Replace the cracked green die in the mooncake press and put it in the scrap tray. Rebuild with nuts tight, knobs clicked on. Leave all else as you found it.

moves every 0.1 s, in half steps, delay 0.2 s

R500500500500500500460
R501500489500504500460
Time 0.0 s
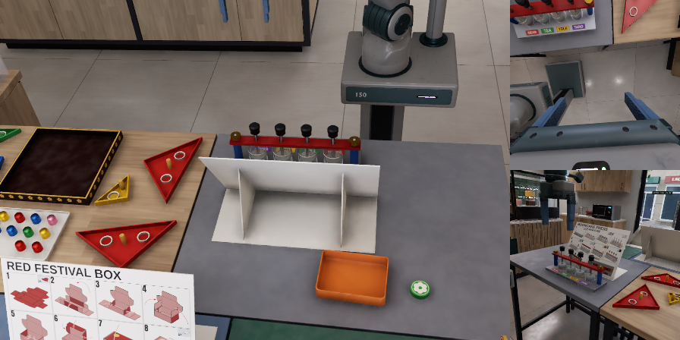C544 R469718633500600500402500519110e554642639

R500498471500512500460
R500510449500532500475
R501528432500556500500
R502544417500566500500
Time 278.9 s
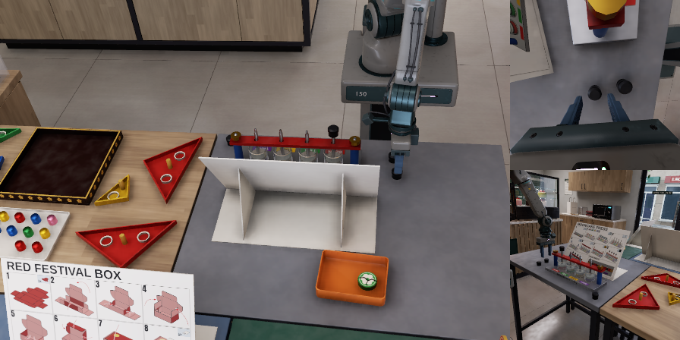C544 R566788544500600500517500599046e580658592

R500548500
R500536500
R499520502
hold
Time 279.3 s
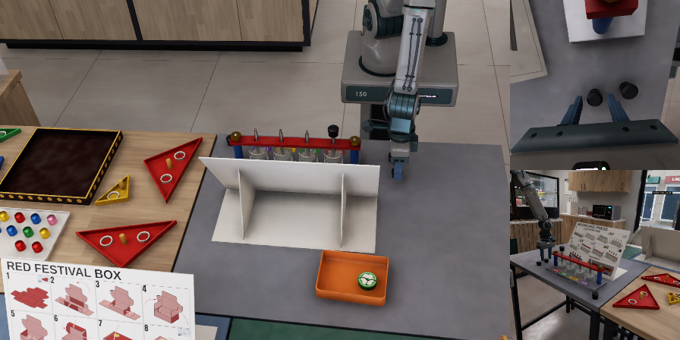C544 R566796544500600500517500599046e580663586

hold
hold
R500500500500500500460
R500500500500500500460
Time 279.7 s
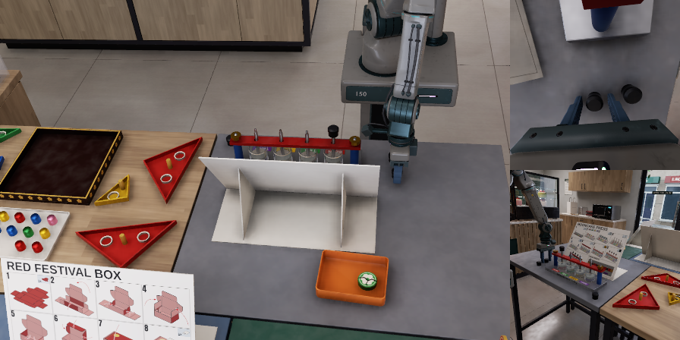C544 R566798544500600500517500599046e579663585

R500500500500500500471
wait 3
R500474500
R498446499
R492420503
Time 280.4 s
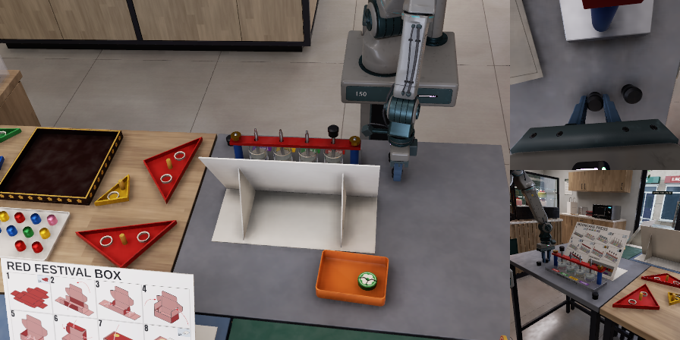C544 R566797544500600500517500599028e580662586

R482406505
R470402508
R457406511
R442416514
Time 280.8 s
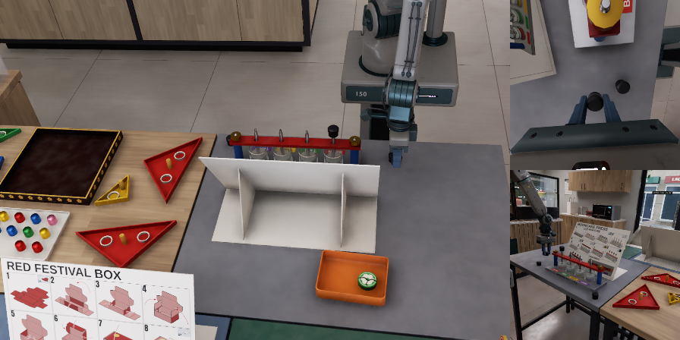C544 R563780545500600499517501599028e579652600

R431426516
R422436520
R414446523
R407458524
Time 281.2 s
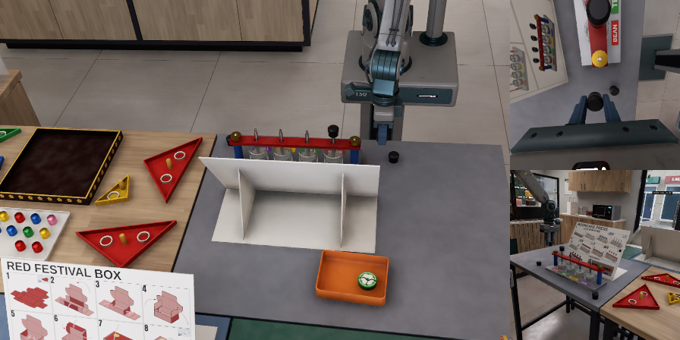C544 R550762548500600499517501599028e574647612

R403466522
R402474524
R401476526
R400484528
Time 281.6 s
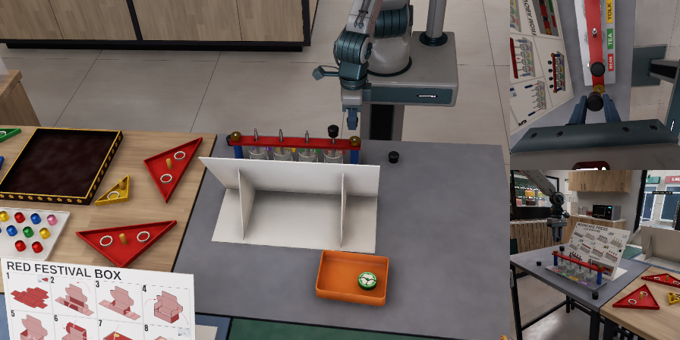C544 R530753553500600500517500599028e568645615

R404492525
R427506518
R455516512
R478514505
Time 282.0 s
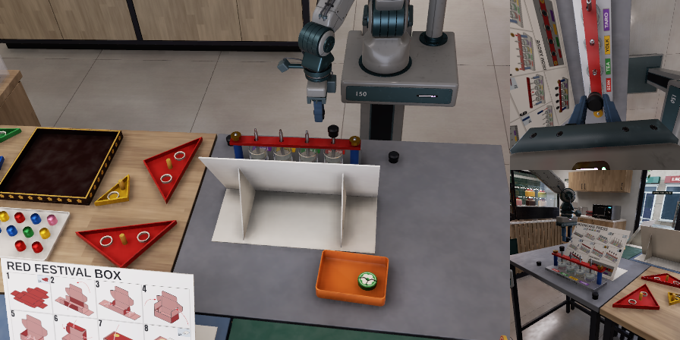C544 R510750559500600500517500599028e561647612

hold
hold
hold
hold
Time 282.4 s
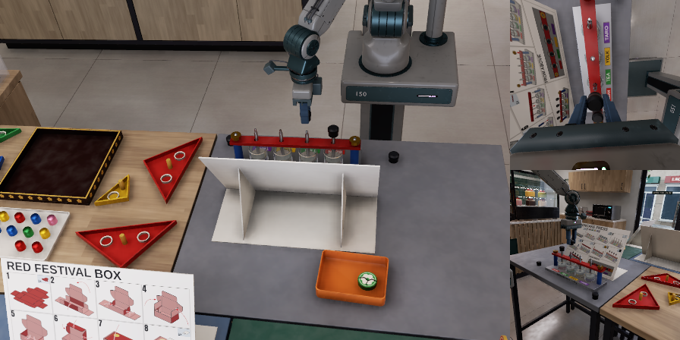C544 R505753560500600500517500599028e560648610

hold
hold
R500520500
R499540502
R500546500
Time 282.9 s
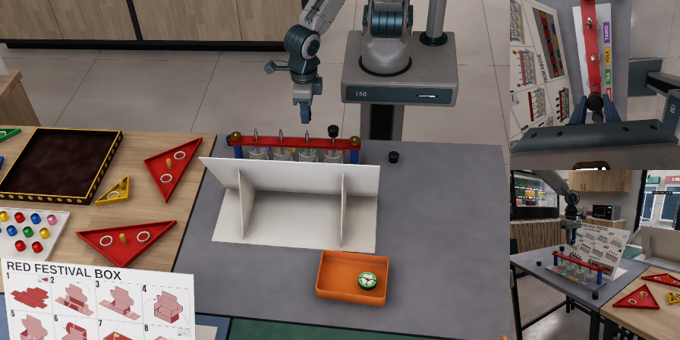C544 R506754560500600500517500599028e560648610

R502538501
R501530503
R500524500
R500514500
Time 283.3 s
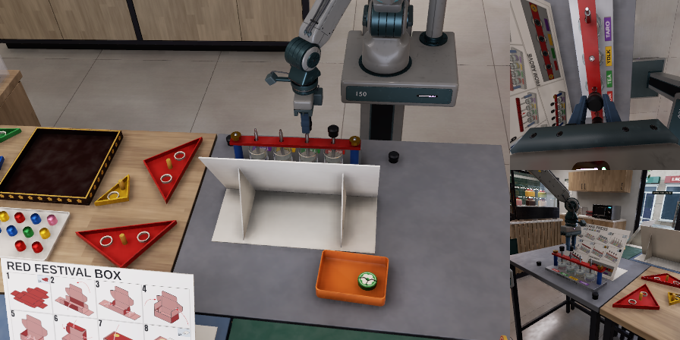C544 R506763560500600500517500599028e558651605

hold
hold
hold
R500508500
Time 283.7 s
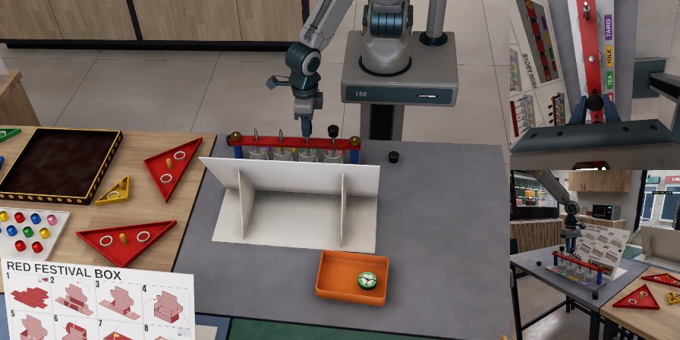C544 R506765560500600500517500599028e558651604

R500516500502500501500
R498518499
R500524500
R499524502
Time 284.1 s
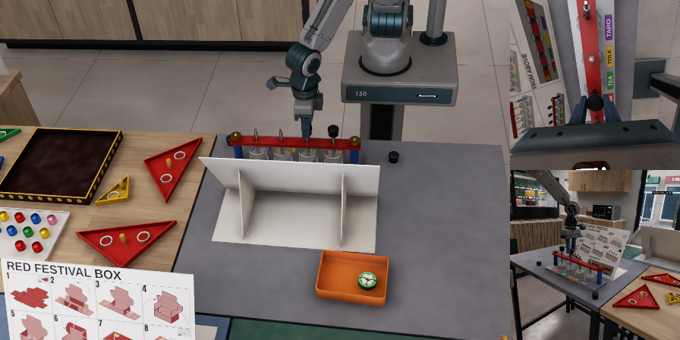C544 R505766560500600500517500599028e557652603

hold
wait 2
R500512500
R500502500
R500500500
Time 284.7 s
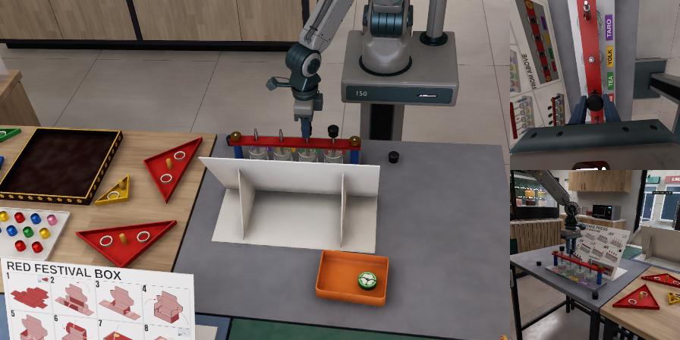C544 R505766560500600500517501599028e557652603

R501500503
hold
hold
R500500500501500498518
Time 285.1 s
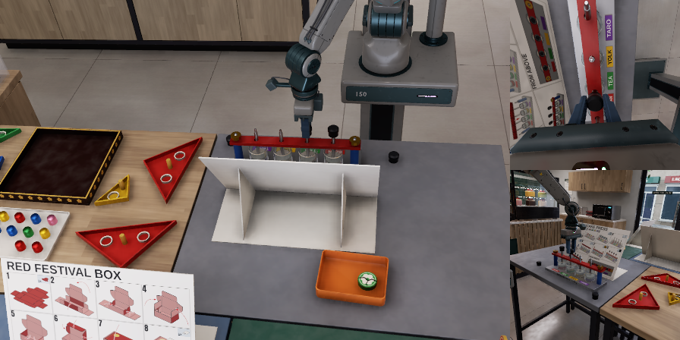C544 R505766560500600500517500599028e557652604

hold
hold
hold
hold
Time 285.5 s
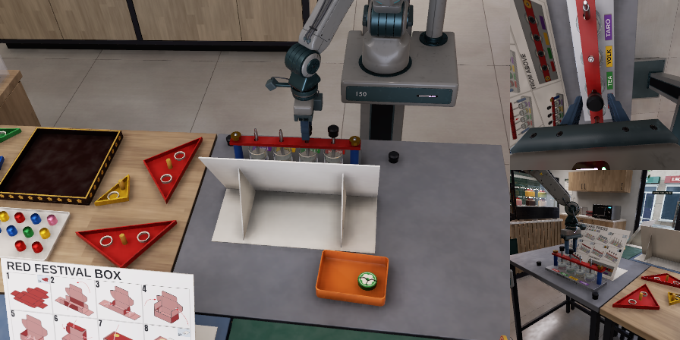C544 R505766560500600500517500599046e557652603

hold
R500476500
R503452499
R525442499
R551448500
R578468499
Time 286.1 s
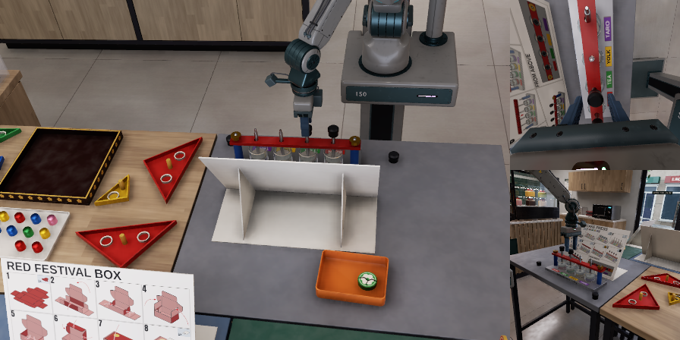C544 R506759560500600500517500599046e560649608

R595490501
R604508501
R604516501
R601522502
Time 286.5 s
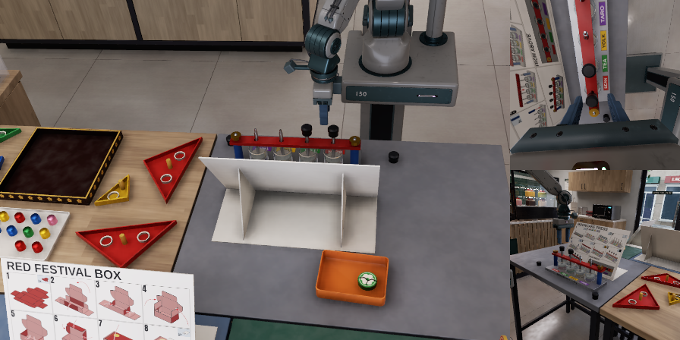C544 R524754560500600500517500599046e567644618

R599528501
R597538502500502500500
R592548502
R581562501
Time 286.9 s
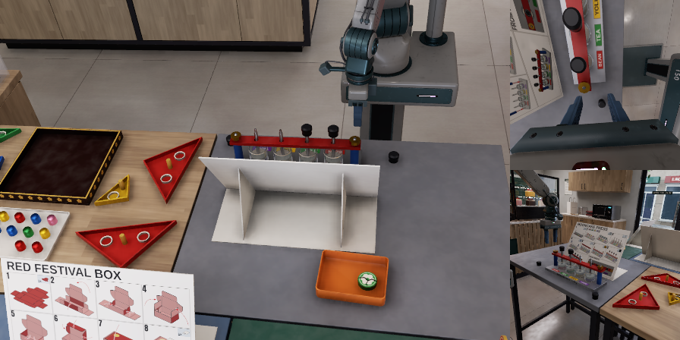C544 R545759560500600500517500599046e572643620

R571574500
R554584499
R537590502
R519576502
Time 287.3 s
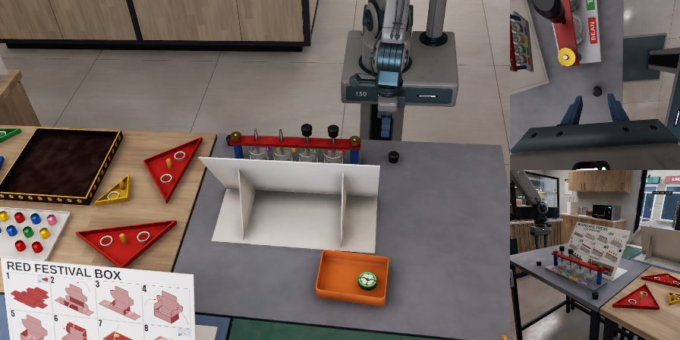C544 R562773560500600501518499598046e578647610

R508556502
R502528501
hold
hold
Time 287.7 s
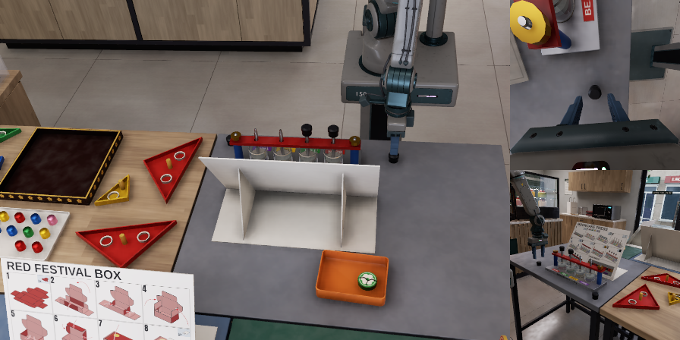C544 R566788561500600501518499598046e579653600

hold
hold
R503522499
R503544499
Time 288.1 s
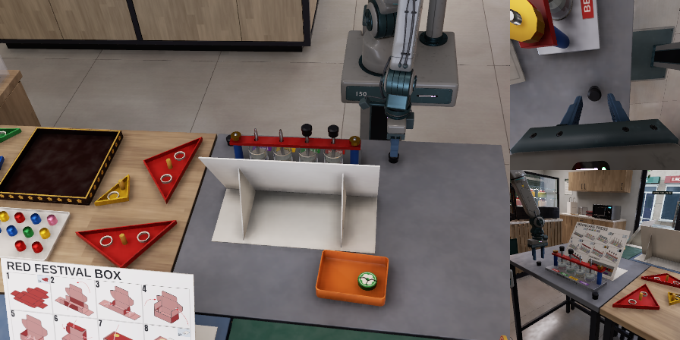C544 R566788561500600500518500598046e578653600

R501548498
R500536500
R499520502
hold
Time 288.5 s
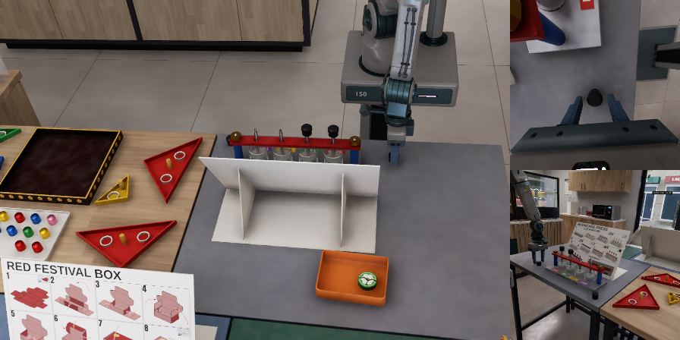C544 R566796560500600501518499598046e577658592

hold
hold
R500500500500500500460
R500500500500500500460
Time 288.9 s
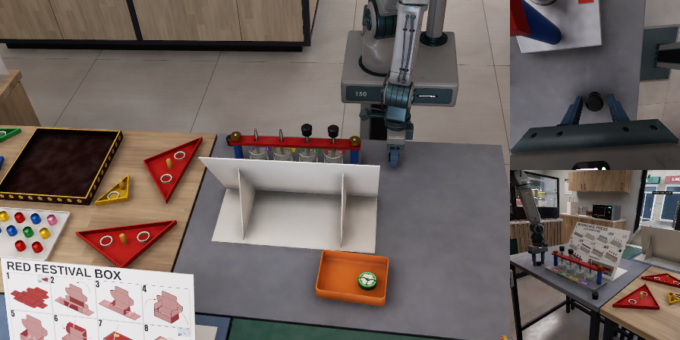C544 R566798560500600500518500598046e577658591

R500500500500500500460
R500500500500500500490
R500500500500500500490
R500500500500500500490
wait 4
R498472499
R498444499
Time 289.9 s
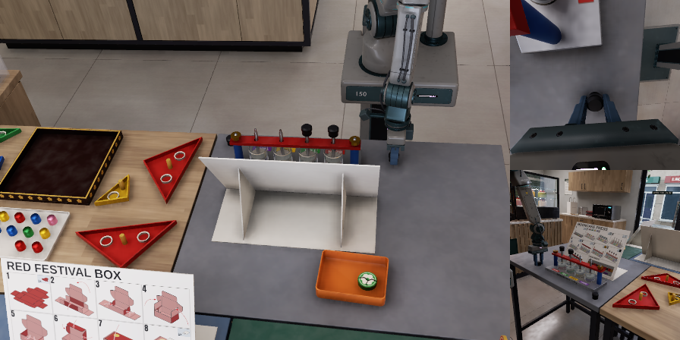C544 R566798560500600500518500598028e577658591

R493416501
R482402500
R469398501
R455404501
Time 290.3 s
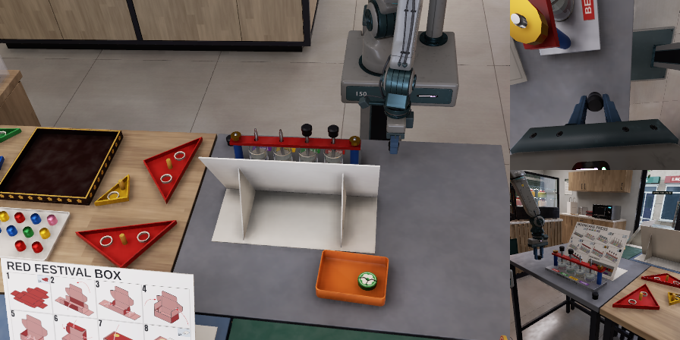C544 R564782560500600500518500598028e578649605

R439414502
R424424501
R411438502
R403450503
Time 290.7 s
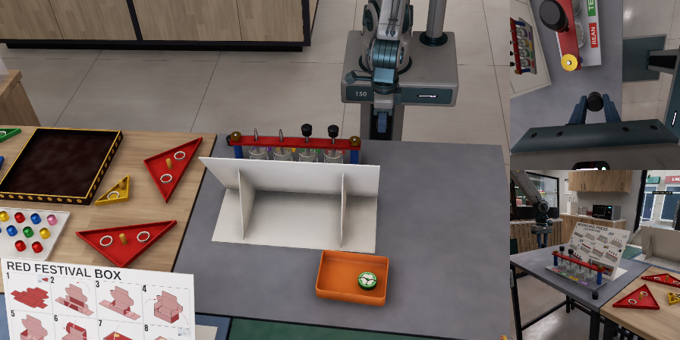C544 R552763561500600500518500598028e574644620

R397464502
R394476503
R393484502
R391488501499498502500
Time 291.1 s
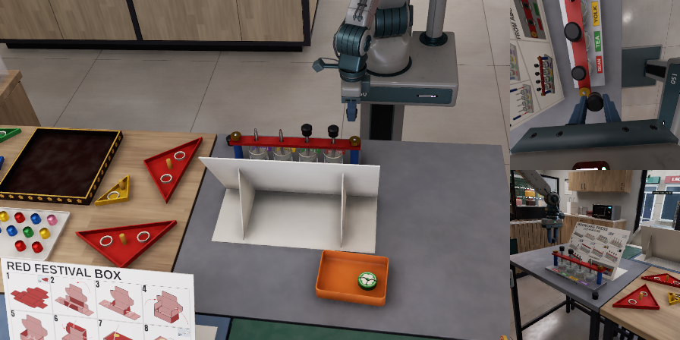C544 R530754562500600500518500598028e568644620

R390490503
R392492504
R392496504
R396498504
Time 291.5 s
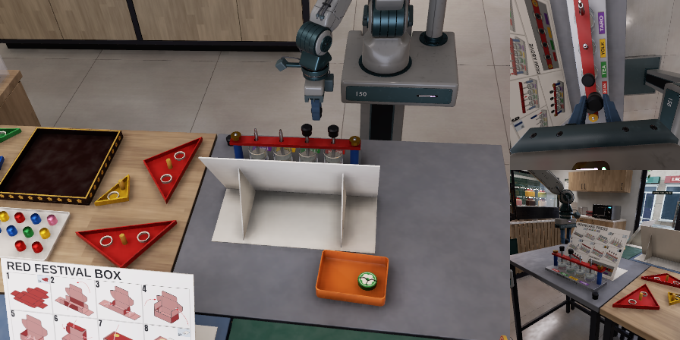C544 R507752562500600500517500599028e561647613

R416504504
R441508503
R471506501
hold
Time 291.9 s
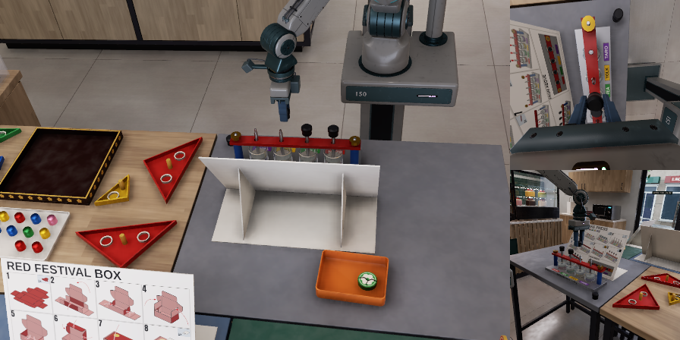C544 R489753563500600500517500599028e553652605

hold
hold
hold
hold
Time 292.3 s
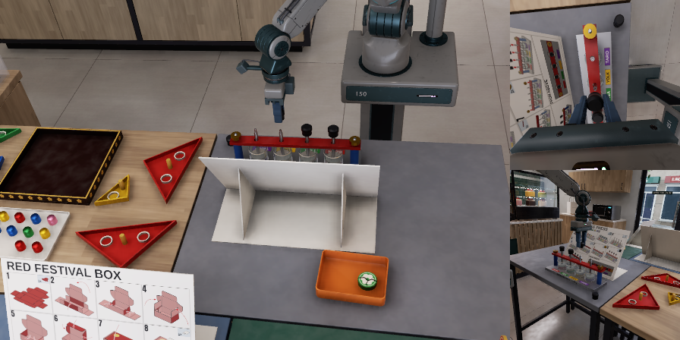C544 R488753563500600500517500599028e552652605

hold
R500520500
R499540502
R497546501
R497538501
R499530502
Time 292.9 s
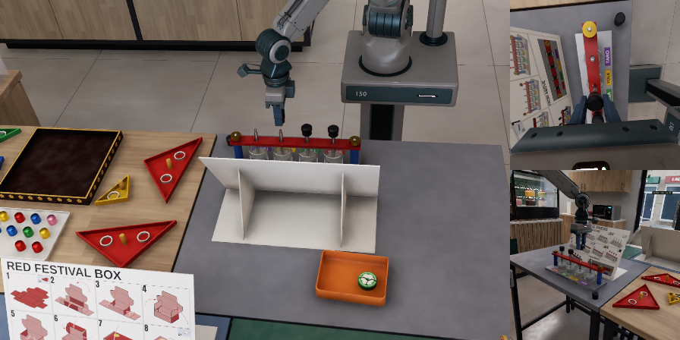C544 R488758563500600500517500599028e550654602

R502524501
R502514501
hold
hold
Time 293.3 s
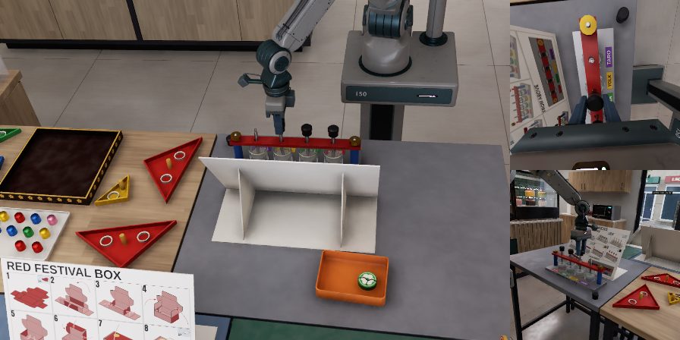C544 R488764563500600500517500599028e549656600

R500506500
R500516500
R500520500
R500522500
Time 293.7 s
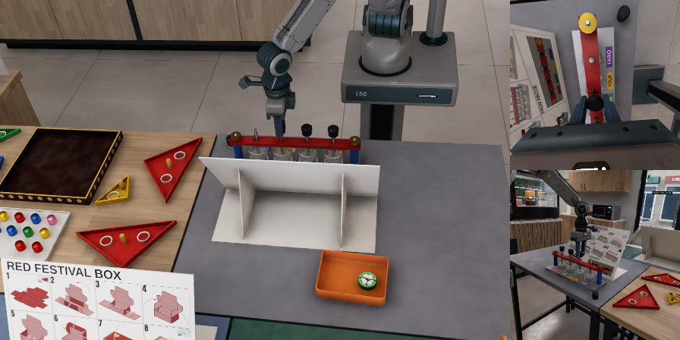C544 R488766563499600500517500599028e549656600

R500524500
hold
hold
R500510500
R500500500
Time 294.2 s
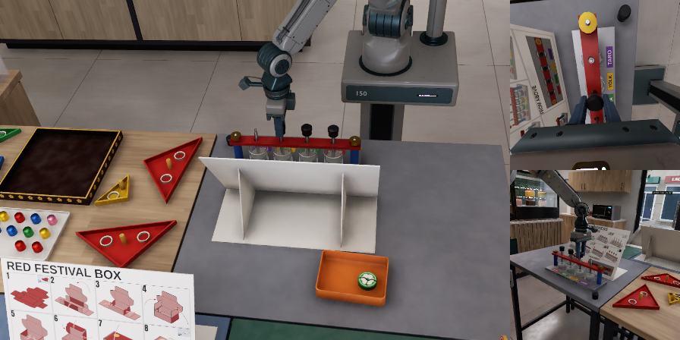C544 R488766563499600500517500599028e548656600

hold
R500500500
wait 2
R500500500500500500518
hold
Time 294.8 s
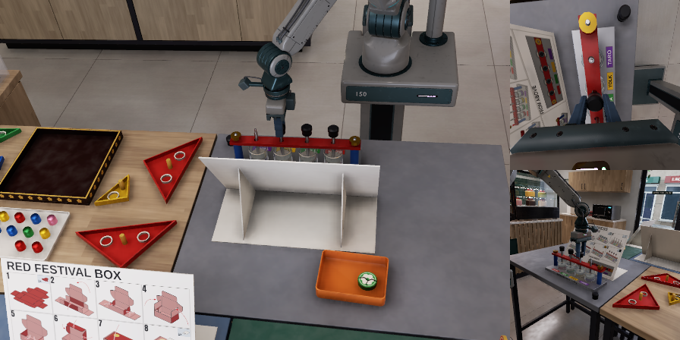C544 R488766563500600500517500599028e549656600

hold
hold
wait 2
R500476500
R496454503
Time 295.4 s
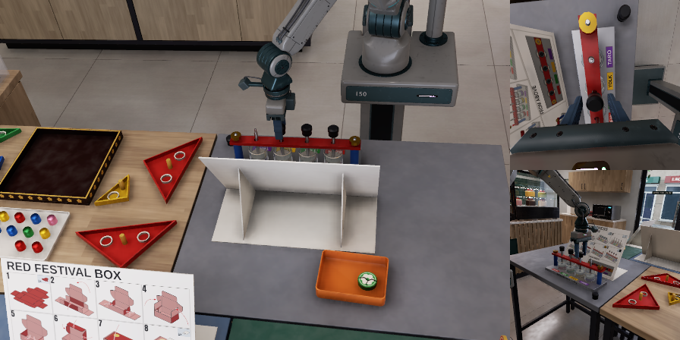C544 R488766563500600500517500599046e549656600

R482450514
R465464527501500498500
R440488542
R425510555
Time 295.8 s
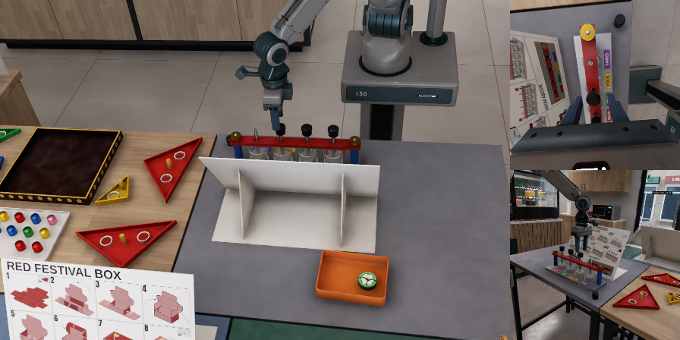C544 R484757566500600500517500599046e549654604

R420524561
R420530561
R421532560
R424536557
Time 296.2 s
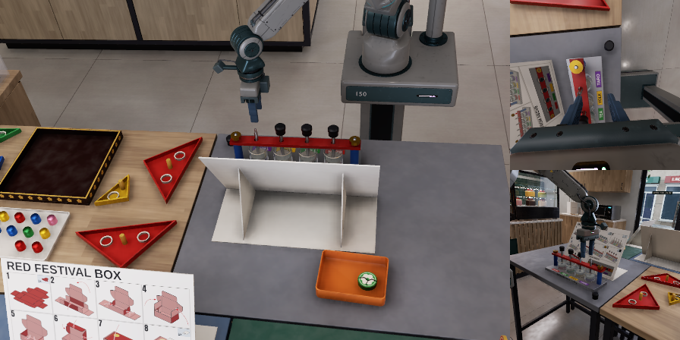C544 R467760578500600500517500599046e538658604

R430550553
R440566547
R457582535
R474588521
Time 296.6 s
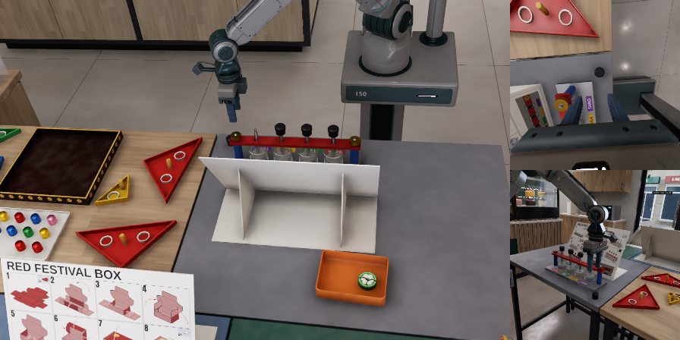C544 R452771590501600500517500599046e524665603

R489576510
R496554505
R500528500
hold
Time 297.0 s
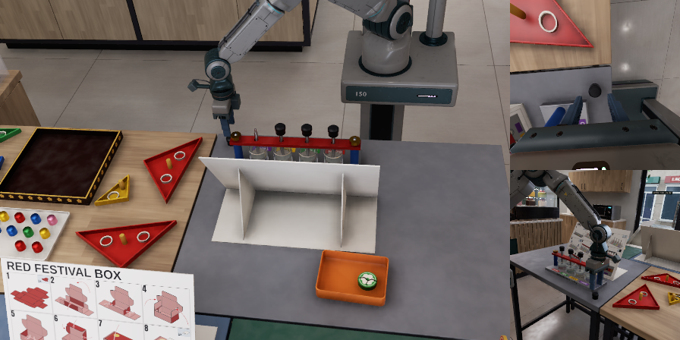C544 R448787593500600500517500599046e516674601

hold
hold
hold
R502522501
R502542501
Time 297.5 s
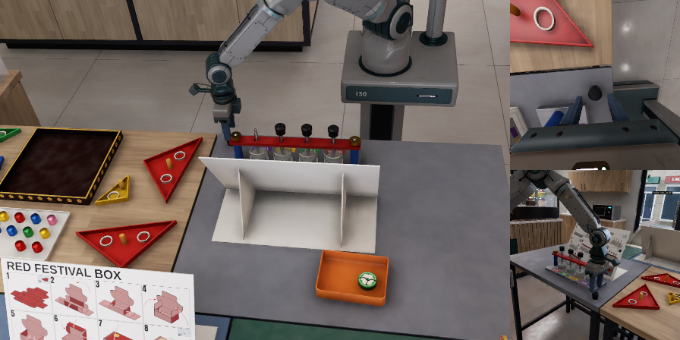C544 R448788593500600500517500599046e516674601

R500548500
R500536500
R500520500
R500506500
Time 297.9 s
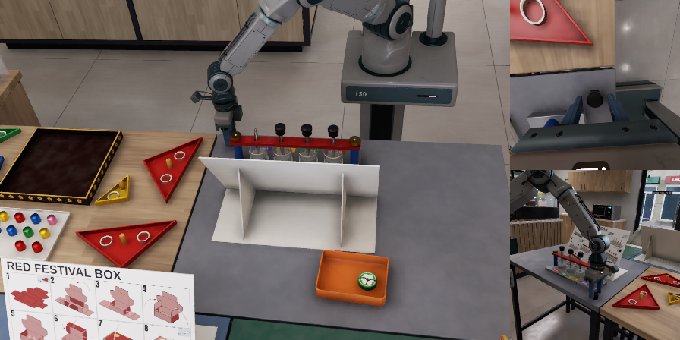C544 R449797593500600500517500599046e512679600

hold
hold
R500500500500502500460
R500500500500502500460
R500500500500500500462
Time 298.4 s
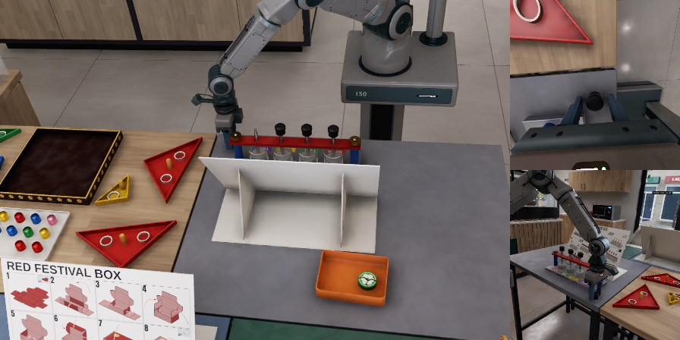C544 R449798593500600500518500598037e512679600

hold
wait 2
R500478500e512488497
R501452498e523476502
R506428492e534462507
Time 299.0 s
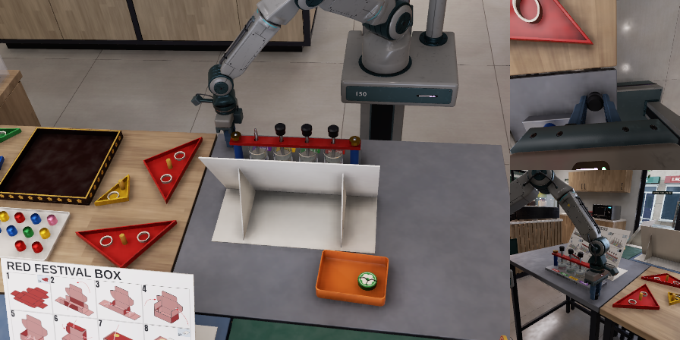C544 R449797593500600500518500598028e513678600

R511414487e540456508
R517408477e548454505
R526414468
R533420458
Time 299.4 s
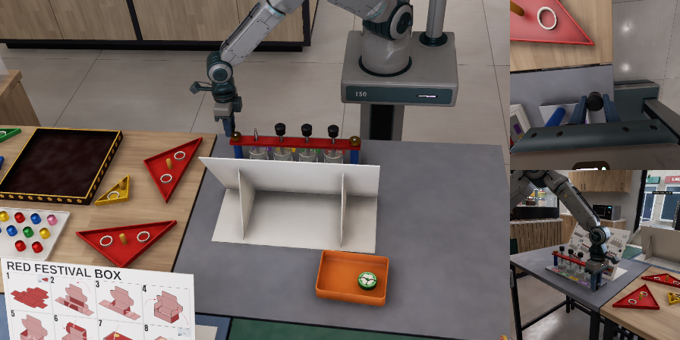C544 R450781591500600500518500598028e521669601

R539426450
R545434444
R548440441
R546446440
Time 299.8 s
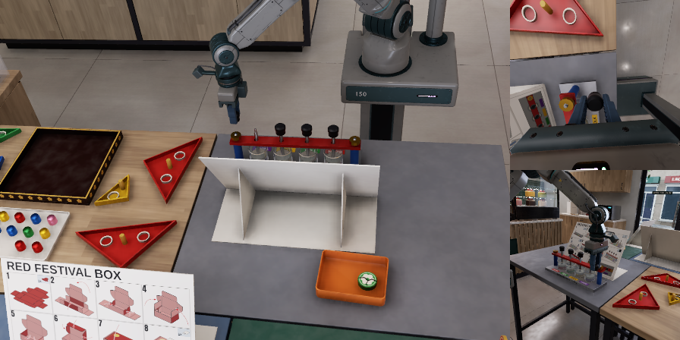C544 R458764581500600500518500598028e533662601

R545452442
R537470455
R524486469
R511498485
